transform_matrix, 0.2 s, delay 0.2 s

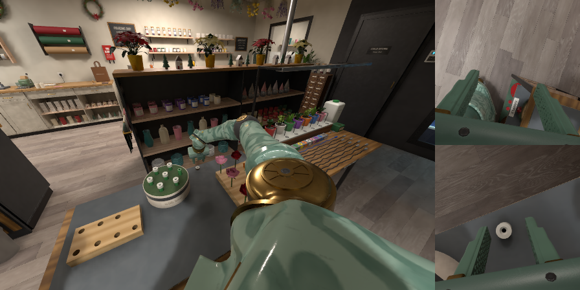R 467 -658 72, 24 -26 -93, -72 -69 1, 46. L 364 256 332, 18 30 -94, 85 -52 0, 71. Base. Head -66 32. Camera 80 -82 618, 35 -77 -54, -91 -41 0
right matrix: 0.646 -0.725 0.240 0.467 -0.676 -0.689 -0.262 -0.658 0.356 0.007 -0.935 0.072; gripper: 0.046
left matrix: 0.489 0.853 0.183 0.364 0.797 -0.522 0.303 0.256 0.354 -0.003 -0.935 0.332; gripper: 0.071
base: 0.000 0.000 0.000
head: -1.144 0.566

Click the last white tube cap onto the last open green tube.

right matrix: 0.645 -0.725 0.243 0.469 -0.676 -0.689 -0.262 -0.654 0.357 0.005 -0.934 0.066
left matrix: 0.490 0.852 0.181 0.364 0.797 -0.523 0.303 0.256 0.353 -0.004 -0.936 0.332
head: -1.142 0.566
